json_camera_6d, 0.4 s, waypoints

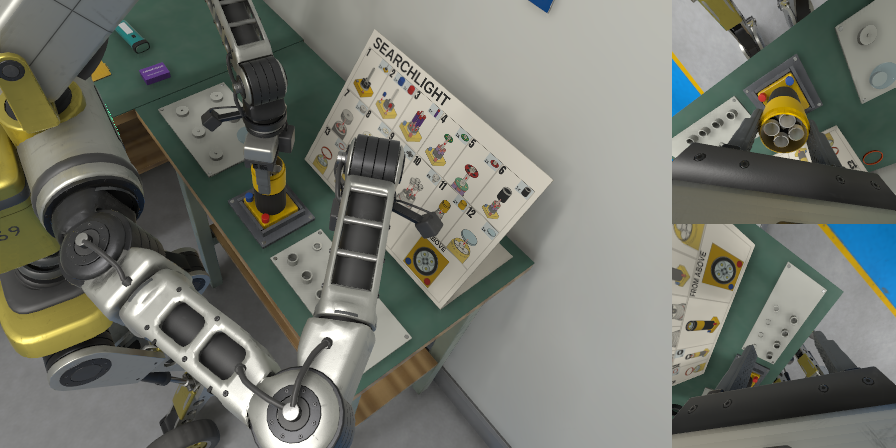R 32 47 790, -6 56 83, -15 81 -56, 80. L -120 -91 951, -6 56 82, 15 -81 56, 59. Base. Camera 860, 6 -56 -83
{"right": {"position": [0.032, 0.047, 0.790], "rotation": [0.986, 0.161, -0.039, -0.155, 0.814, -0.560], "gripper": 0.080}, "left": {"position": [-0.120, -0.091, 0.951], "rotation": [-0.987, -0.156, 0.039, 0.151, -0.812, 0.564], "gripper": 0.059}, "base": [0.000, 0.000, 0.000]}

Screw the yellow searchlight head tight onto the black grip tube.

{"right": {"position": [0.032, 0.047, 0.790], "rotation": [0.986, 0.161, -0.039, -0.155, 0.814, -0.561], "gripper": 0.080}, "left": {"position": [-0.120, -0.091, 0.951], "rotation": [-0.494, -0.736, 0.464, 0.868, -0.381, 0.320], "gripper": 0.054}, "base": [0.000, 0.000, 0.000]}
